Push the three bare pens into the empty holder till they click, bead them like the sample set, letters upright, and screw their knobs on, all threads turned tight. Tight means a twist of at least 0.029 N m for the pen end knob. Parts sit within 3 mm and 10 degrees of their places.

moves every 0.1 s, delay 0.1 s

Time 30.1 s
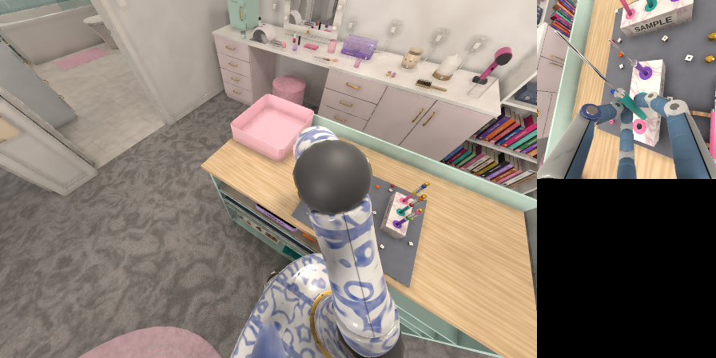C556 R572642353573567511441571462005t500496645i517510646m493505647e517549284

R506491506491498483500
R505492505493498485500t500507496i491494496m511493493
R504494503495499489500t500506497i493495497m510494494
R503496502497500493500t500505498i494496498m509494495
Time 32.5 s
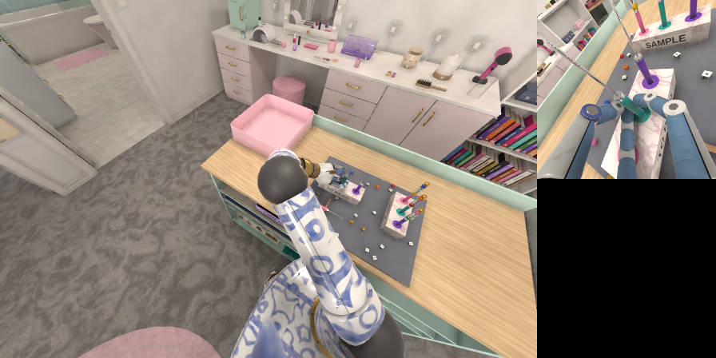C556 R577657356590543505465579449004t500497645i516509645m494505647e505572298

R499509500t500518488i477487485m525484479
R499510500t500521486i474487483m527484476
R499512501t500524483i471485479m530483472
R499514501t500526482i469485478m531483471
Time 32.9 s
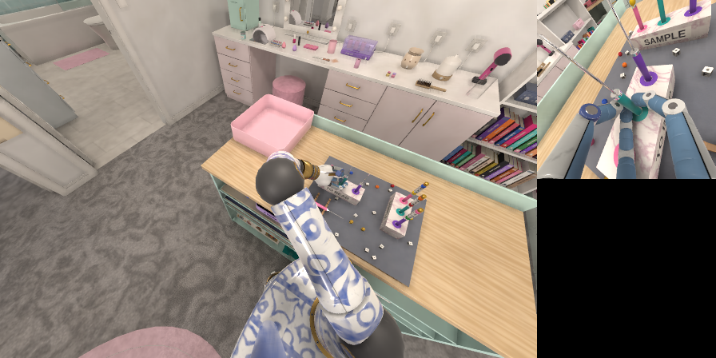C556 R577660356590543505465579450004t500495646i517507645m494502646e504574299

R500515501
R500515502
hold
R500514502
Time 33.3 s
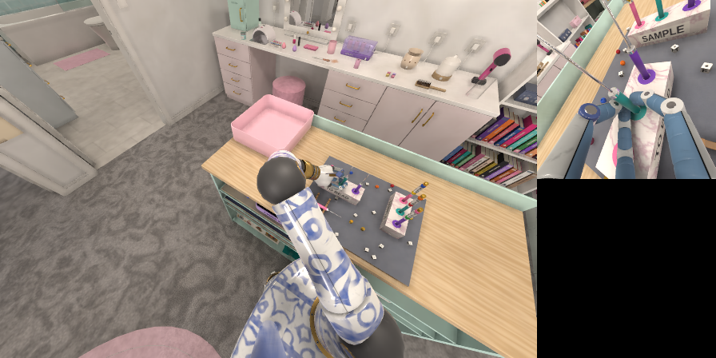C556 R577661356589546506462579452004t500493647i517503645m494499646e504574300

Rt500528480
hold
Rt500526482i472491481m529488474
R500512502t500521487i478494488m522492482
R500510502t500517491i484498493m517495488
R500507502t500514493i487500495m514497491
R500504502t500512494i490501496m511498492
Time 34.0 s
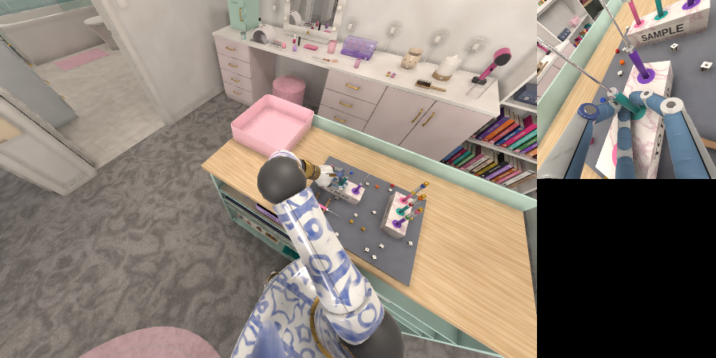C556 R577660356588546506462579452005t500492647i517503645m494499646e504573299

R500502502t500510495i492501497m509499494
R500500502t500509496i493501498m508499495
R499500502t500507497i494500499m507498496
R499500501i495500498m506498496
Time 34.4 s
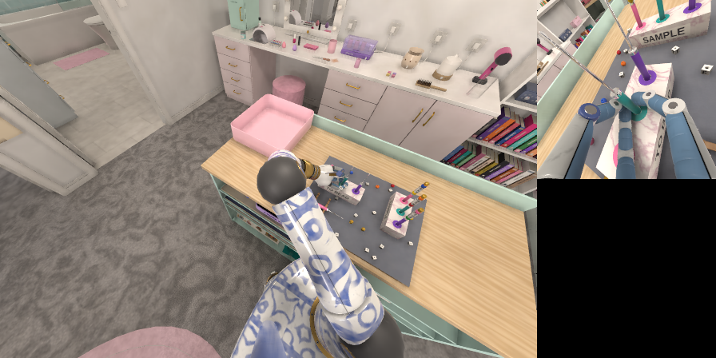C556 R577660356589545505463579450005t500493647i517507645m494502647e504573298

R499500501i496499498
Rt500505497m505497496
Rt500505498i497498499m505497497
Rt500504498
Rt500499500i501501500m499501500
hold
Rt500499500i501501500m499501500
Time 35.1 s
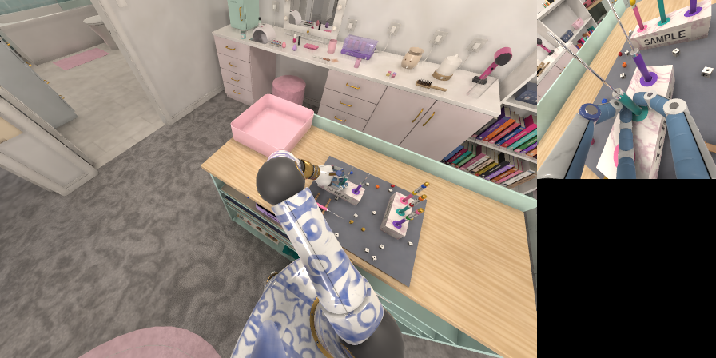C556 R577659355590543505465579450008t500493647i518509646m493503647e504573298

Rt500499500i501501500
Rt500499500i501501500m499502500
Rt500499500
Rt500499500i501501500m500503500
hold
Rt500499500i501500500
Rt500499500i501500500m500502500
Ri501500500
Rt500499500
Ri501501500
Rt500499500
R497500501t500499500i501501500
R494499501i501501500
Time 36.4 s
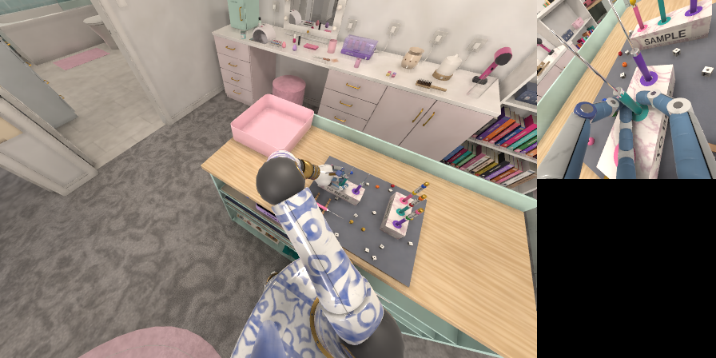C556 R577659356590544505465579450013t500489647i522511646m494503646e504573298

R490497501500500501500t500499500
R487496500502500503500i501500500
R487496497504501507500t500499500i501501500m499501500
R487497495505501510500i501501500m498500500
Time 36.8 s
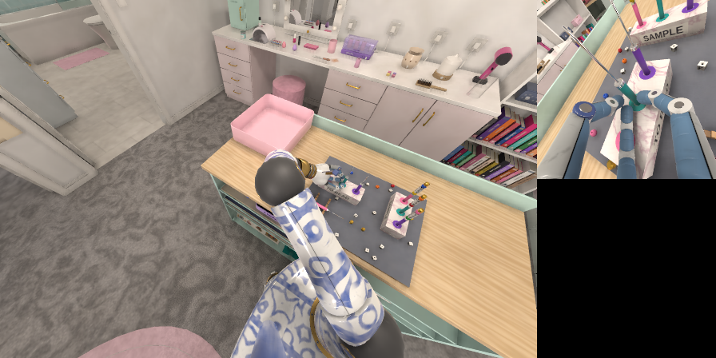C556 R573658356589545506463579450015t500488647i522512646m493504647e503572297

R490498493507501514500t500499500i502502500
R492499491509502517500
R494500489509503519500t500499500m499501500
R494500489509503520500m499501500
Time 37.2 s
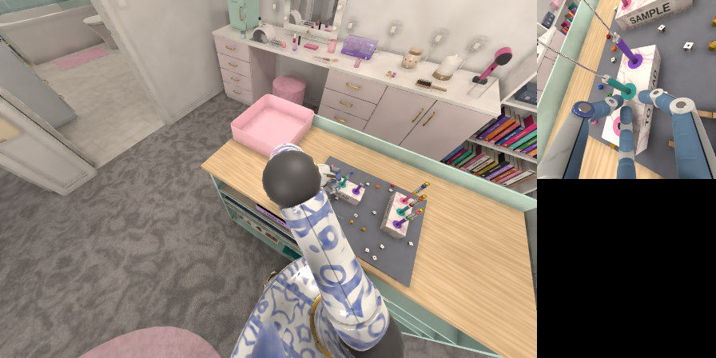C556 R568658353577563511445574461018t500487647i524513646m491504647e507562291

R494500489509504520500t500499500
R494500489508504520500m499501500
R495501490507504520500t500499500m499501500
R495501489507505521500m499501500
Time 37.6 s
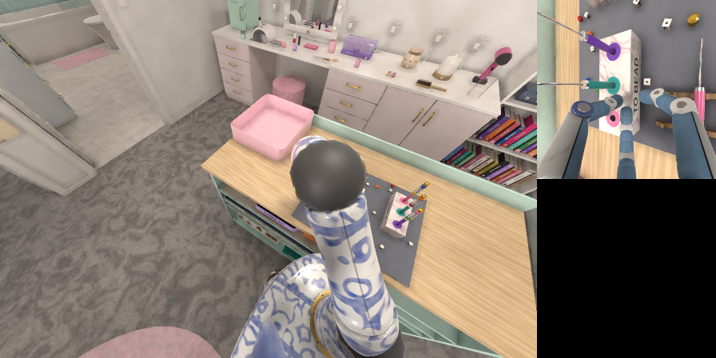C556 R565659348557581516424559473020t500486647i525514646m491506647e517549285

R495501489506505521500t500499500m499501500
R495501489505505521500m499501500
R495501490504506521500t500500499
R494501490504506521500m499500500
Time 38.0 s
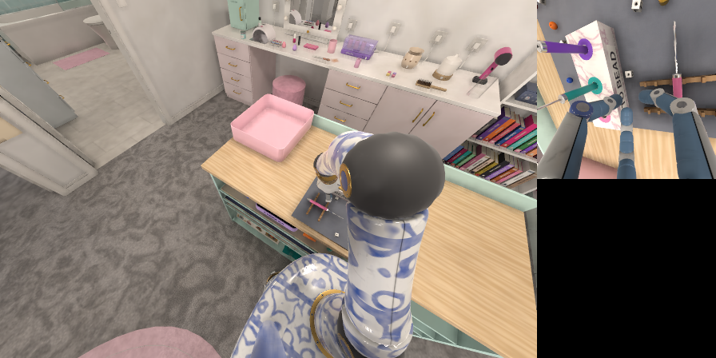C556 R562660344532592521408536483021t500485647i525514646m489507647e531541279

R494501489503506521500m499500500
R495501489502506521500m499500500
R495502489502506521500m499501500
R495502489501506521500m499501500
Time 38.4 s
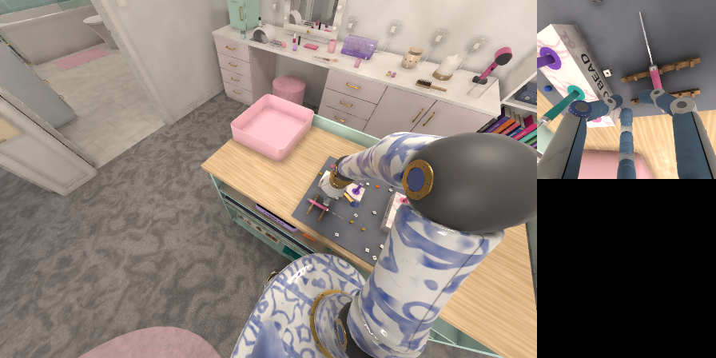C556 R558660340506597523401508493022t500485646i525514646m489507647e547537274

R495502490500506522500m499501500
R494502490499505522500m498501500
R495502491499505519500e532505496
R495502492500504516500m499500500e526505497
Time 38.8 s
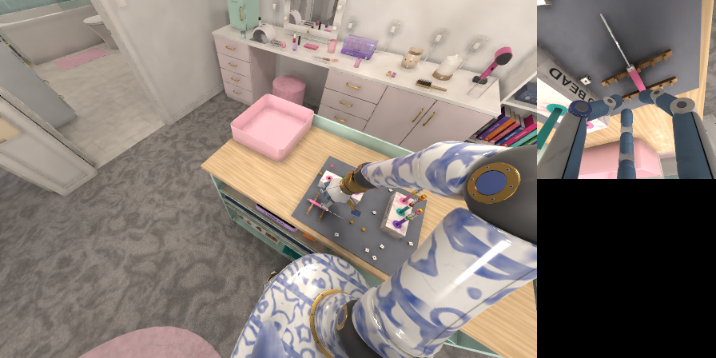C556 R555661336480595524402479502023t500485646i525514646m487508647e562537270

R496502495500503512500
R498501496500502509500
hold
hold
